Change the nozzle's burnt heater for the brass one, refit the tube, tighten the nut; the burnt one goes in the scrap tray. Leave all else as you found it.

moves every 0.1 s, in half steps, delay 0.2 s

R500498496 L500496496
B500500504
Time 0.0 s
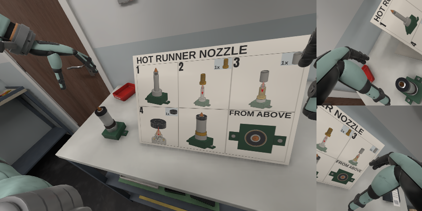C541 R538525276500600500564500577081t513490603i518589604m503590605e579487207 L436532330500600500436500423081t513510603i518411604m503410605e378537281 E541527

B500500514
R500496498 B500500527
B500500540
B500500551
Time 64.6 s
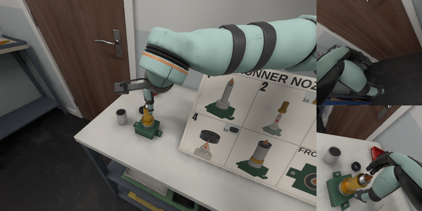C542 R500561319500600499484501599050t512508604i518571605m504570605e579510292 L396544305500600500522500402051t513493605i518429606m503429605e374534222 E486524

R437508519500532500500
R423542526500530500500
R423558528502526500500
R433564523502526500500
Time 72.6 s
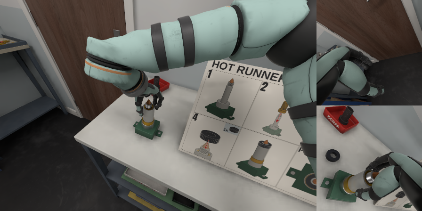C542 R500567318502600497574501568047t512510604i518570605m503569605e553505292 L396544305500600500522500402051t513493605i518429606m503429605e374534222 E486524

R500424506502510500500
R496456536502512502500e476496495
R489500565502514502500e463528518
R488532579502514500500e455546528
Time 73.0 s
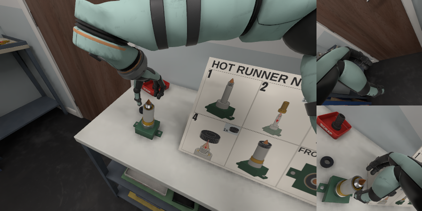C542 R499555319502600498577500564051t512508604i518571605m503571605e552498287 L396544305500600500522500402051t513493605i518429606m503429605e374534222 E486524

R488552579502512500500
R490564571502510502500
R493572556504510502500
R496576536504510502500
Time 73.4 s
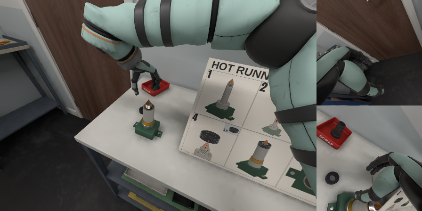C542 R496560335501600498583500555051t512508604i518571605m503571605e543506291 L396544306500600500522500402051t513493605i518429606m503429605e374534222 E486524

R499578516504510502500
R502562504
R502540500502504500500
R504518498
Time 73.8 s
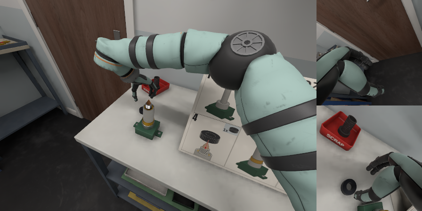C542 R494577344500600500588500548051t512508604i518571605m503571605e538519297 L396544306500600500522500402051t513493605i518429606m503429605e374534222 E486524

hold
hold
R504516496t500502500i500498500m500498500
R504534494t501506500i500497500m500499500
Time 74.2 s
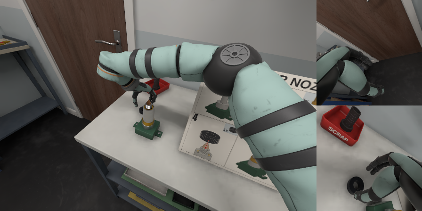C542 R494583345500600500589499546051t512508604i518571605m503571605e537522298 L396544305500600500522500402051t513493605i518429606m503429605e374534222 E486524

R504538494t500501500i500499500m500499500
R504534496
R502518498
Rt500499500
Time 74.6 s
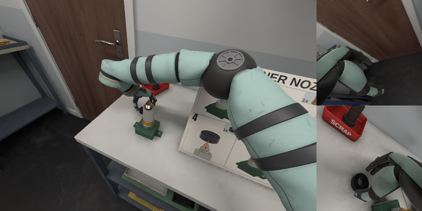C542 R494589344500600500589500546046t513511604i518569605m503570605e537526299 L396544306500600500522500402051t513493605i518429606m503429605e374534222 E486524

hold
hold
Rt500506500i500494500m500495500
R502498500500498500500t500511500i500489500m500489500
Rt500512500i500488500m500488500
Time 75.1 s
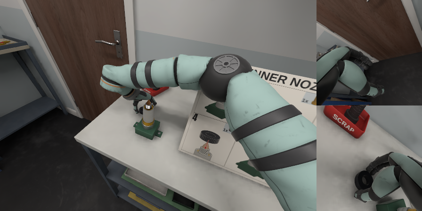C542 R494592344500600500589500547048t512509604i518569605m503570605e537527300 L396544306500600500522500402051t513493605i518429606m503429605e374534222 E486524

R502496498500498502500t500502500i500499500m501500500
Rt501511498i499494499m500500499
R502498498500500500500t502521495i499488497m500497499
R502498498500502500500t501514497i499491498m500497499
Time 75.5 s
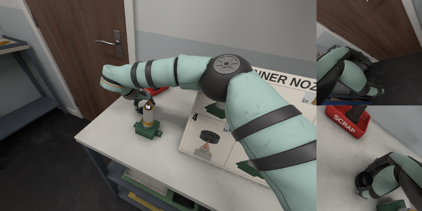C542 R494592344500600500588500548034t512515605i518562606m503561605e538527300 L396544306500600500522500402051t513493605i518429606m503429605e374534222 E486524

R502494498t501514497i500489497m500496499
R504476498500494500500t501514496i500488497
R504452498500486500500t501518496i499485497m501493499
R504424496500478500500i499486497e520462491
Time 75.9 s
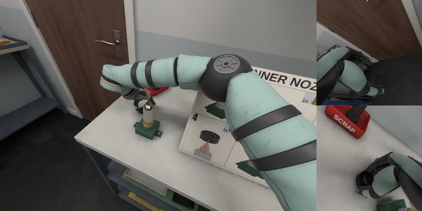C542 R494592344500600500588500547032t513518604i518562605m503562605e537527300 L396544306500600500522500402051t513493605i518429606m503429605e374534222 E486524

R502402496500470500500t502521494i499484496m500493498
R502394498500466500500t503524493i499483496m500492498
R504394494500466500500t503527492i499482495
R509406474500464500500
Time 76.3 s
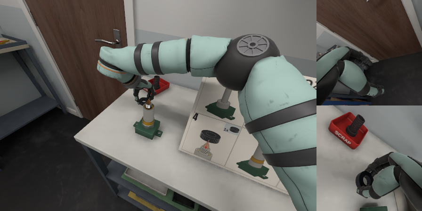C542 R494576343500600500579500561031t512518604i518561605m504561605e542517297 L396544305500600500522500402051t513493605i518429606m503429605e374534221 E486524

R512420451500464500500
R516438427500464500500m501491497
R522456411498466500500
R520474415498468500500e559482485
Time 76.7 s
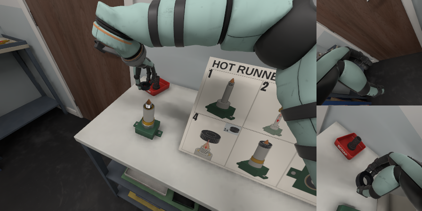C542 R495556338500600501559499580030t512518604i518561605m503561605e551504291 L396544305500600500522500402051t513493605i518429606m503429605e374534221 E486524

R516490427498470500500
R512510455498476500500
R505522482498484500500
R502516494
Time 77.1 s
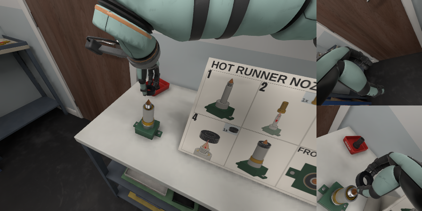C542 R499550321500600501537499593030t512518605i518561605m504561605e565499288 L396544306500600500522500402051t513493605i518429606m503429605e374534222 E486524

hold
hold
hold
R500506498498500496500
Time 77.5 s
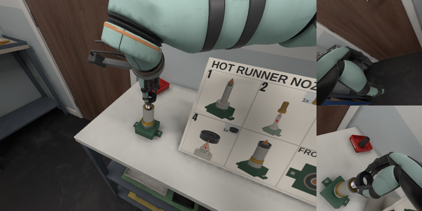C542 R500554319500600500530500595030t512518605i518561605m504561605e567500288 L396544306500600500522500402051t513493605i518429606m503429605e374534222 E486524

R498518500498500494500
R498522500
R500520498
R502516498
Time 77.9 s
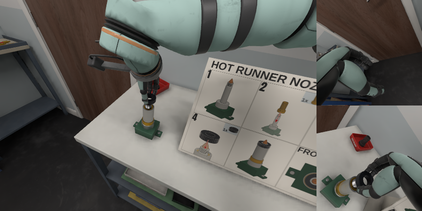C542 R499556319502600499530500595030t512518605i518561605m504561605e566501289 L396544306500600500522500402051t513493605i518429606m503429605e374534222 E486524

R504512498500506500500
R502506498500542500500
R502500500500582500500
R502500500500600500500
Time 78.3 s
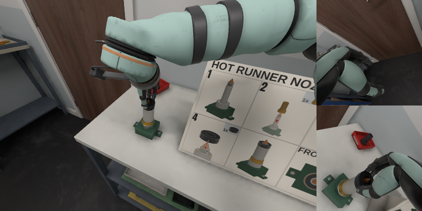C542 R499560319502600499532500595031t513518605i518561605m504561605e564502291 L396544306500600500522500402051t513493605i518429606m503429605e374534222 E486524

R502500498500604500500
R504500498500604498500
R502500498500602498500
R502500496500602500500
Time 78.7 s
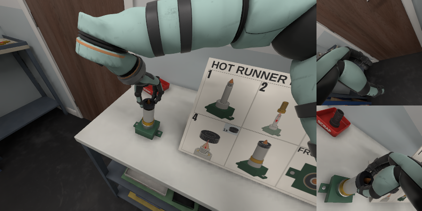C542 R499560319501600498585500552030t512518604i518561605m504561605e549501289 L396544306500600500522500402051t513493605i518429606m503429605e374534222 E486524

R502500496500596500500e458520502
R500500496500560500500
hold
hold
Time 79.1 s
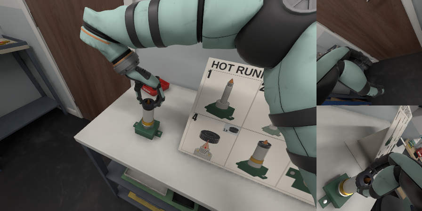C542 R499560319500600497598500479030t512518605i519561605m504562605e539504289 L396544306500600500522500402051t513493605i518429606m503429605e374534222 E486524

hold
R502498498
hold
hold
hold
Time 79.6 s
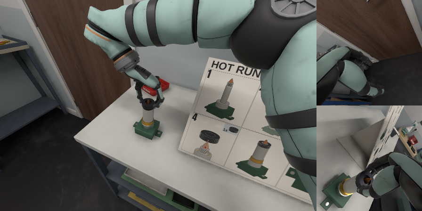C542 R499560319500600497596500471030t512519605i518561605m504562605e538505289 L396544305500600500522500402051t513493605i518429606m503429605e374534222 E486524

R502498498
Rt504525491
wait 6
Rt503520494i499485496m500492498
Rt501508498i499494499m500497499
Rt500499500i500501500m500501500
Rt500499500i500501500m500501500
Rt500499500i500501500m500502500
Rt500498500i500502500m500502500
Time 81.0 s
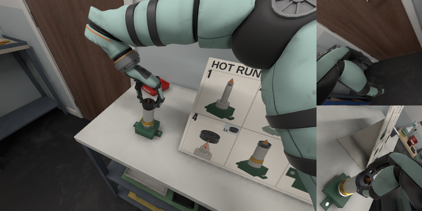C542 R500560319500600497596500471033t513517604i518563605m504563605e538505289 L396544306500600500522500402051t513493605i518429606m503429605e374534222 E486524

R504498498t500494500i500504500m500505500
Rt500489500i500511500m500510500
Rt500488500i499511500m500510500
Rt500492500i499507500m500506500
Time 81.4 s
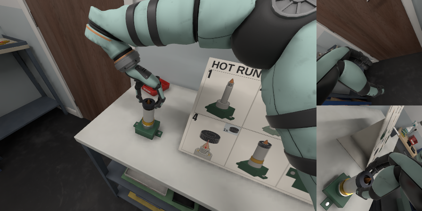C542 R500560319499600497596500470041t512513604i519567606m503567605e538505289 L396544305500600500522500402051t513493605i518429606m503429605e374534222 E486524

Ri499502500
hold
R506498498
R528498503504494500500
R554500507506486500500
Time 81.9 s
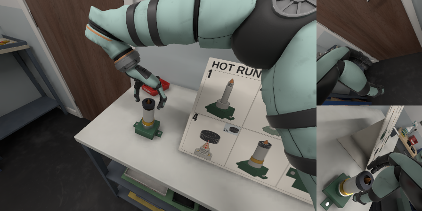C542 R500560319499600497596500470059t512504604i518576606m503575605e539505289 L396544305500600500522500402051t513493605i518429606m503429605e374534222 E486524

R558500505504484500500
R548498500502484498500
R535498486500484498500t498506501
R525498475500482500500t496506501
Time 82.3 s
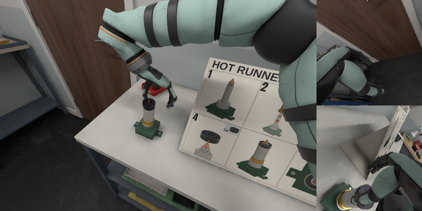C542 R508561321499600500598501479064t515499604i517576606m503575605e548503290 L396544305500600500522500402051t513493605i518429606m503429605e375534222 E486524

R512498469500482500500t492506500
R496496466500482500500t490504500
R481498473500480498500t488499499
R467498484498480498500t491495499
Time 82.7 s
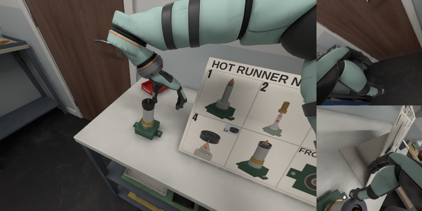C542 R513561318499600501600501491055t520507605i517576606m503575605e555500289 L396544305500600500522500402051t513493605i518429606m503429605e374534221 E486524

R464500502498482500500t494491499
R467500518500482500500t499490500
R477500529500482500500t503490500
R490498537500484500500t506492500
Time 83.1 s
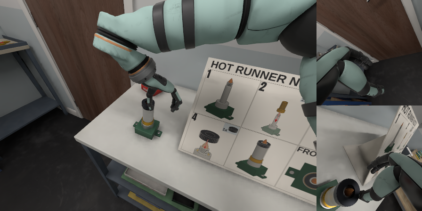C542 R508561315500600500600500505052t506511604i517576606m503575605e551500289 L396544306500600500522500402051t513493605i518429606m503429605e374534222 E486524

R506498540502484500500t509496501
R522498537502484500500t512500501
R533498524500484502500t512505501
R541500510500482502500t507509501
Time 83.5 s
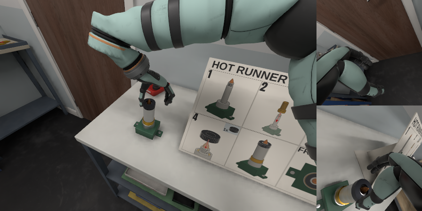C542 R505561322500600500598500518067t504496603i517576606m503575605e548501289 L396544306500600500522500402051t513493605i518429606m503429605e375534222 E486524

R536498492502482500500t501509501
R525496477502482500500t497508501
R510496467500482500500t495506500
R496498466500482498500t490502500
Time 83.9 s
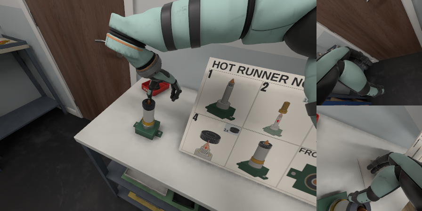C542 R511561325500600500595500531063t522500604i517576606m503575605e555499288 L396544305500600500522500402051t513493605i518429606m503429605e374534221 E486524

R481498473500482498500t489497500
R467500482498482500500t489491500e482508507
R462500496498482500500t494486500e474512509
R461500512500482498500t499484500
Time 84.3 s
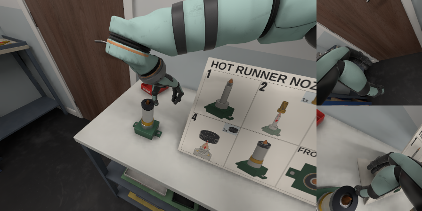C542 R511561320500600501590500543047t515516604i517576606m503575605e558498287 L396544305500600500522500402051t513493605i518429606m503429605e374534222 E486524

R469498528502482500500t504486500
R482498537500484500500t509491500
R500498540500484500500t511498501
R518498537502484502500t511502501
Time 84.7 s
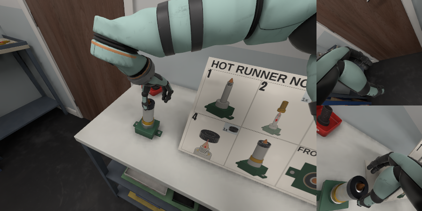C542 R504561322500600500584500555063t502499603i517576606m503575605e554499289 L396544306500600500522500402051t513493605i518429606m503429605e374534222 E486524

R529498525502484502500t507506501
R535498510500482500500t502508501
R534498494500482500500t497509500
R527498479500482500500t492509500
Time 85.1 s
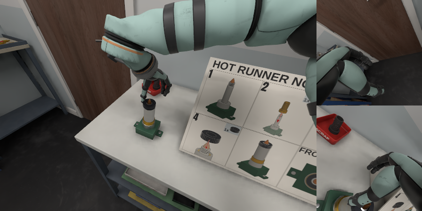C542 R506561329500600500576500565068t519495604i517576606m503575605e557500289 L396544305500600500522500402051t513493605i518429606m503429605e375534222 E486524

R514498467500482500500t488505500
R500498462500480500500t487498500
R482500467500480498500t489491501
R467500478500482498500t491487500
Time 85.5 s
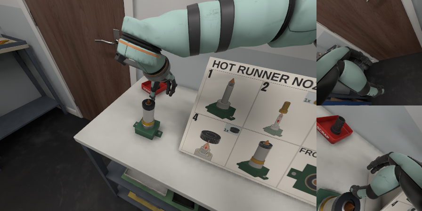C542 R510561326499600500568501574049t522513603i517576606m503575605e565499288 L396544305500600500522500402051t513493605i518429606m503429605e374534221 E486524

R458500494500482498500t495486500
R458498508500482500500t501487500
R467498524500484500500t506491500
R480498533500484500500t509497501
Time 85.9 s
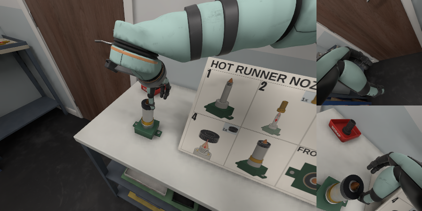C542 R505561322500600500556500583057t503506603i517576606m503575605e563499288 L396544305500600500522500402051t513493605i518429606m503429605e374534222 E486524

R496498536500482502500t511502501
R512498537502482502500t509507502
R525500529502484500500t503510501
R535500514500484500500t498511501
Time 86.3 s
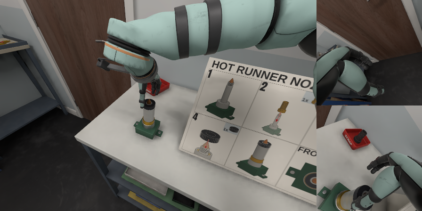C542 R500561328500600499545500589070t512492603i517576606m503575605e562501290 L396544306500600500522500402051t513493605i518429606m503429605e375534222 E486524

R534498494500482500500t495511501
R531498478500480500500t491508501
R516498467500480500500t488501500
R500500460500482500500t488493500
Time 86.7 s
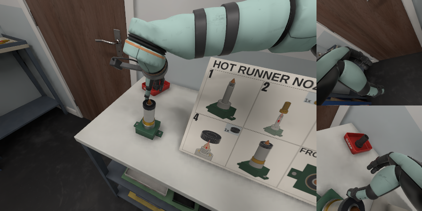C542 R505561331500600500534500594056t526507604i517576606m503575605e569502289 L396544305500600500522500402051t513493605i518429606m503429605e375534221 E486524

R482500465500482500500t488488499
R469498474500482498500t493485500
R459498488500482498500t498486499
R458498502500482500500t504489500
